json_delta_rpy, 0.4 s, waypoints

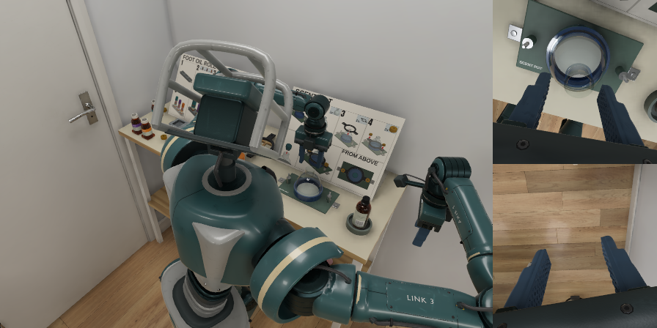R 447 -237 170, -1 0 -100, 87 50 -1, 54. L 440 161 140, -1 -1 -100, 44 -90 1, 50. Base. Camera -208 -443 855, 42 64 -64, 83 -56 -2

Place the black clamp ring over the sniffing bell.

{"right": {"position": {"x": 20.8, "y": 113.3, "z": -2.8}, "rotation": {"roll": 0.0, "pitch": -0.3, "yaw": 29.0}, "grip": 0.38}, "left": {"position": {"x": 0.0, "y": 94.1, "z": 29.1}, "rotation": {"roll": -0.2, "pitch": -0.1, "yaw": 0.0}}, "base": {"forward": -0.1, "left": 0.2, "turn_left": 0.0}}
